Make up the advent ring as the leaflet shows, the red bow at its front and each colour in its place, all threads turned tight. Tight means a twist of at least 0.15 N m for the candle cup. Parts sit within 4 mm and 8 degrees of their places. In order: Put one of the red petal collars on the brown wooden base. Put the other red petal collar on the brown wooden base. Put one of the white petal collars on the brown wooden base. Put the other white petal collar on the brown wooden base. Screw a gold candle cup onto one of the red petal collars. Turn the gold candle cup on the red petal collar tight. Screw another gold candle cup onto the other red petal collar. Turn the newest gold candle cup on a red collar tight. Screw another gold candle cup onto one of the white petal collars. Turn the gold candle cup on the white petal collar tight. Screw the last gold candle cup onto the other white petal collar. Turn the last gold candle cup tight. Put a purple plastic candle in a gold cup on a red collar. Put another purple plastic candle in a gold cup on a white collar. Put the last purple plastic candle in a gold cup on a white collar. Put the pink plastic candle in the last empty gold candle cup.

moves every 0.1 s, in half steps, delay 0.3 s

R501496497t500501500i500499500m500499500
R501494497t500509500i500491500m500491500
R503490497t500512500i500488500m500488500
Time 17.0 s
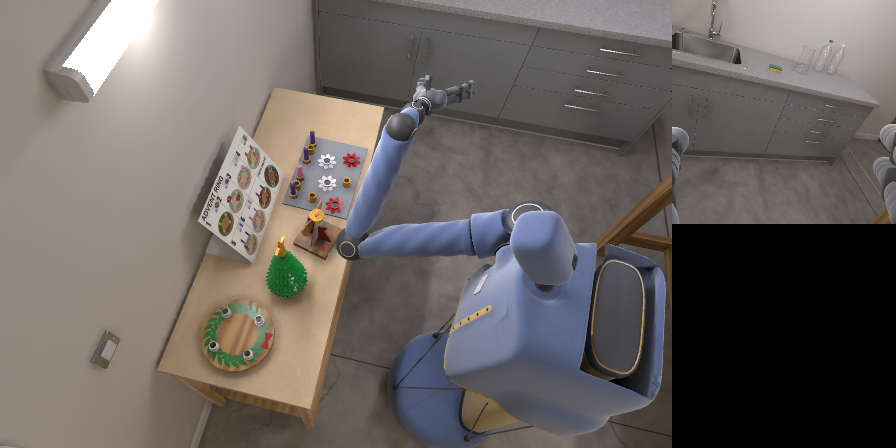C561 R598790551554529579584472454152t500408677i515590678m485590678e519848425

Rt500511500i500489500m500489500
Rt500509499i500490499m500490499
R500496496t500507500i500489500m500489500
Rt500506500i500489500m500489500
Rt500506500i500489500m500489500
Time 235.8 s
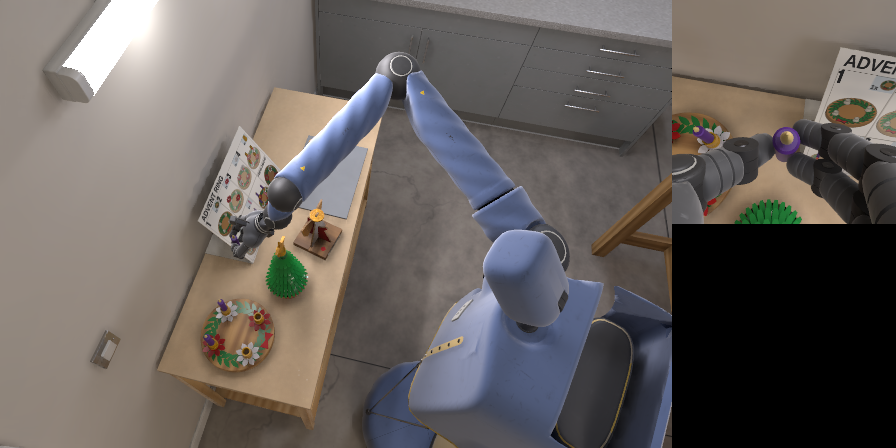C561 R427815401443582510509495599010t500482676i515516678m485513678e537712472

R499544372498484501500
R506554375496484501500e441542450
R511562378494484502500
R519574390491486501500
R525582402489488502500
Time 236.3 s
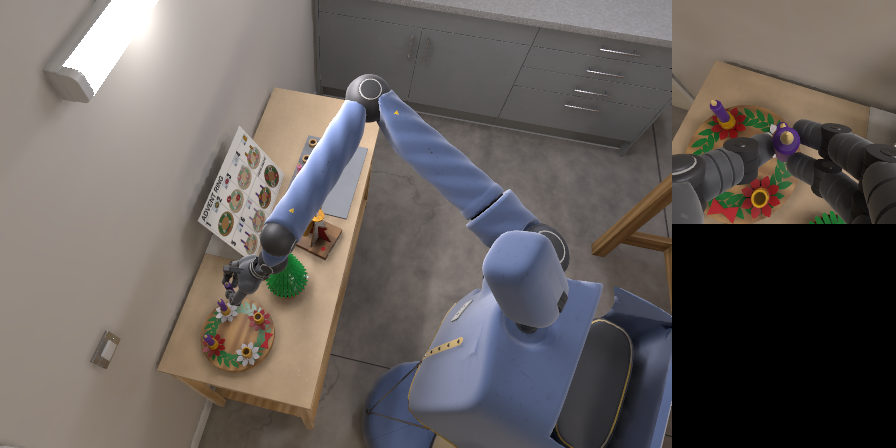C561 R426826367443582500495496600010t500482676i515516678m485513678e519719457

R532592420489492502500
R535590442492496503500
R528574466496498501500
R516552484
R507528495
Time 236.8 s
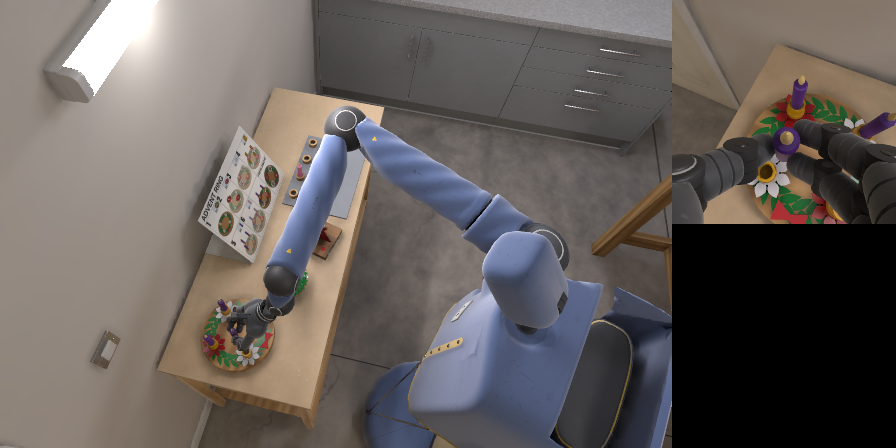C561 R431847341442581488485504599010t500482676i515516678m485513678e509738449

hold
hold
hold
R499502496505500497500
R499506496509500492500
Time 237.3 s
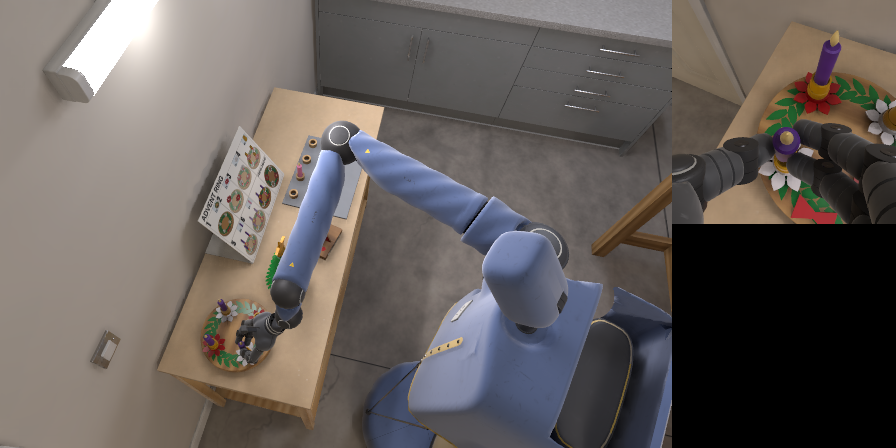C561 R434857339442580487485505599010t500482676i515516678m485513678e508744449

R499510496509500492500
R501514497505500497500e491500487
R502516499
R502516499
R502518499
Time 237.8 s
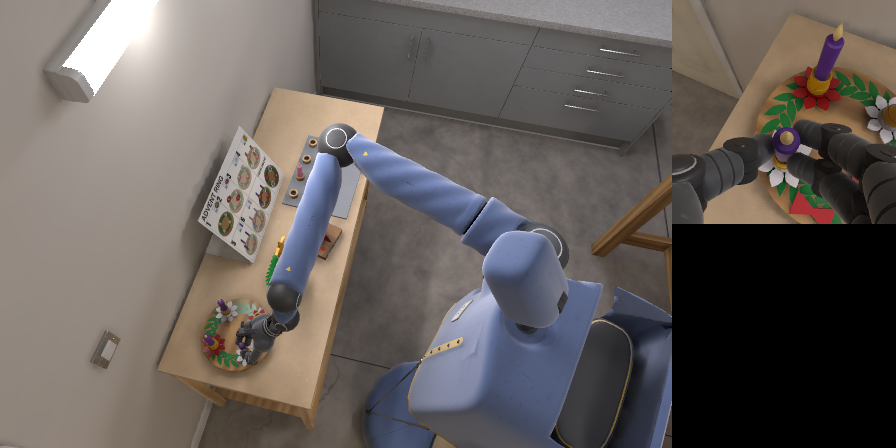C561 R434859339446583490484501599010t500482676i515516678m485513678e505743444

R501516497
R501510497
hold
hold
Rt500503499i500497499m500498499
